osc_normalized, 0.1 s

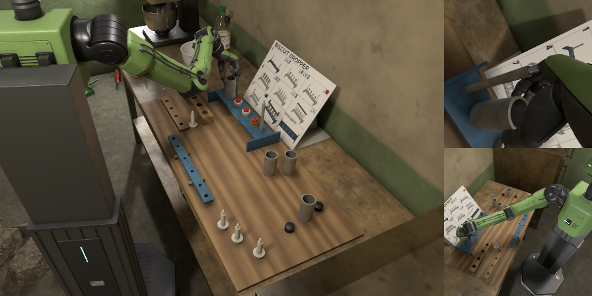R 495 -544 158, -35 -14 -93, 60 -79 -11, 44, tips 15 17 124, 24 77 126, 6 77 125, -10 40 66. Base. Camera -852 -383 969, 74 -7 -66, -9 -100 0

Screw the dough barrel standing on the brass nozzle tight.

[-0.005, -0.003, -0.002, 0.024, -0.050, -0.146, 0.42, 0.000, 0.000, 0.000, 0.000, 0.007, -0.003, 0.000, 0.000, 0.000, 0.000, 0.000, 0.000, 0.000, 0.000, 0.000]
